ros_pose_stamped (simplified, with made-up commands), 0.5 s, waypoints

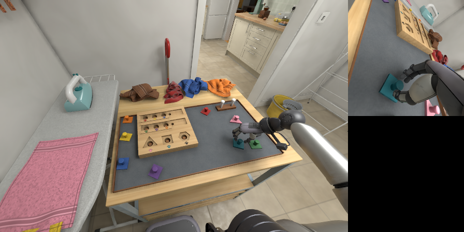R 376 -391 899, 0 0 -100, 64 77 0, 26, tips 13 20 104, 20 57 106, 5 59 105, -8 34 55. Base. Head -12 47. Camera 128 -20 1402, 67 -15 -73, -21 -98 0
pose: {position: {x: 0.3758, y: -0.3906, z: 0.8993}, orientation: {x: 0.342, y: 0.940, z: 0.000, w: 0.000}}
gripper: {position: 0.0259}
thumb: {thumb_x: 0.0128, thumb_y: 0.0197, thumb_z: 0.1043}
index: {index_x: 0.0198, index_y: 0.0572, index_z: 0.1056}
middle: {middle_x: 0.0049, middle_y: 0.0593, middle_z: 0.1048}
ring: {ring_x: -0.0082, ring_y: 0.0339, ring_z: 0.0553}
base: {forward: 0.0000, left: 0.0000, turn_left: 0.000}
head: {pan: -0.216, tilt: 0.816}

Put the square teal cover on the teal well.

pose: {position: {x: 0.3760, y: -0.3906, z: 0.8943}, orientation: {x: 0.342, y: 0.940, z: 0.000, w: 0.001}}
gripper: {position: 0.0128}
thumb: {thumb_x: 0.0128, thumb_y: 0.0240, thumb_z: 0.1045}
index: {index_x: 0.0199, index_y: 0.0506, index_z: 0.1054}
middle: {middle_x: 0.0049, middle_y: 0.0515, middle_z: 0.1049}
ring: {ring_x: -0.0082, ring_y: 0.0333, ring_z: 0.0552}
base: {forward: 0.0000, left: -0.0002, turn_left: 0.000}
